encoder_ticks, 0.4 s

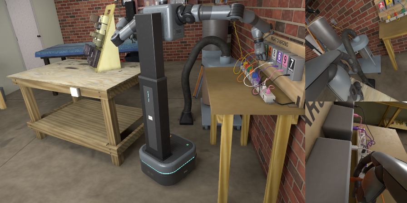R joints 40 86 -62 71 -102 80 -8, 468 -592 1027, 39 -22 -90, -91 -26 -33, 0, tips 14 36 107, 25 55 110, 6 45 63, -14 43 56. L joints -50 26 68 127 103 -89 -46, 179 523 1141, 9 -15 -98, -93 34 -14, 11, tips 17 -27 108, 26 -66 109, 6 -43 75, -13 -40 67. Torso joints 838. Base. Camera -1184 -1218 1438, 60 70 -39, 73 -68 -8
2503,3027,1342,2857,885,2959,1954,0,14,36,107,25,55,110,6,45,63,-14,43,56,1480,2342,2816,3498,3221,1032,1525,11,17,-27,108,26,-66,109,6,-43,75,-13,-40,67,838,0,0,2048

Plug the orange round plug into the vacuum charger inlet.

2506,3022,1343,2844,884,2959,1945,0,22,57,95,24,33,93,6,45,63,-13,43,56,1480,2342,2815,3501,3220,1033,1528,11,17,-26,108,26,-66,109,6,-43,75,-13,-40,67,838,0,0,2048
